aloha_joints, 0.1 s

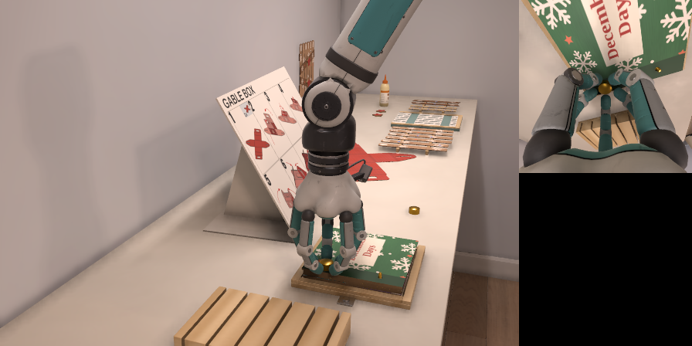R joints -3 68 82 0 30 -95, 639 33 844, 0 0 -100, -15 99 0, 28, tips 0 -22 146, 20 -7 146, 13 19 147, -12 18 146, -21 -7 146. Torso joints 866. Camera 519 776 1244, 28 -90 -32, -96 -29 -2
[-0.057, 1.193, 1.425, -0.004, 0.525, -1.659, 0.18, 0.000, -0.022, 0.146, 0.020, -0.007, 0.146, 0.013, 0.019, 0.147, -0.012, 0.018, 0.146, -0.021, -0.007, 0.146, 0.866]

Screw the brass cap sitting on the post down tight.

[-0.058, 1.195, 1.424, -0.009, 0.523, -2.126, 0.18, 0.000, -0.021, 0.147, 0.021, -0.007, 0.146, 0.013, 0.018, 0.147, -0.012, 0.018, 0.146, -0.021, -0.007, 0.146, 0.866]
